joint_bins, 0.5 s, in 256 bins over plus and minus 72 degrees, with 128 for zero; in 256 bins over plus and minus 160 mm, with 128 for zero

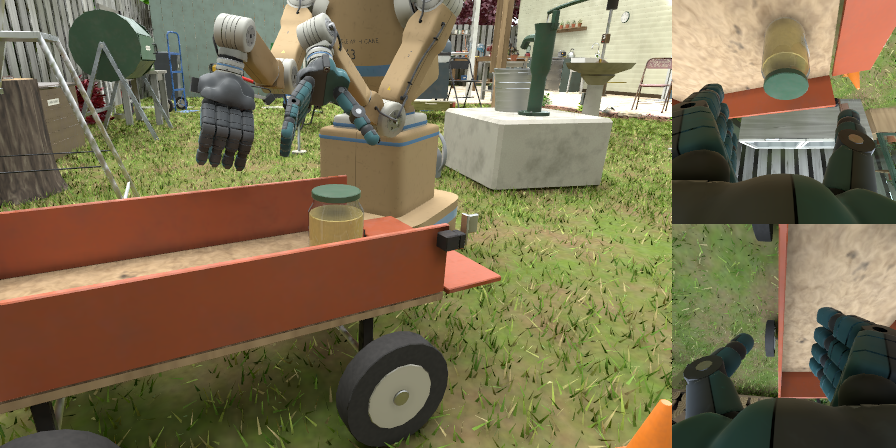R joints 73 -6 63 -9 -103 -40, 745 -21 487, 22 -10 -97, 48 88 2, 89, tips 0 -60 181, 43 56 184, 14 56 184, -14 56 184, -43 56 184. L joints 46 -7 111 -40 -109 -52, 645 228 535, 42 43 -80, -71 70 0, 156, tips 0 96 180, 43 -94 184, 14 -94 184, -14 -94 184, -43 -94 184. Torso joints 110. Camera 1434 792 681, -78 -53 -34, -57 82 0

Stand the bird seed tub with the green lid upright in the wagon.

done
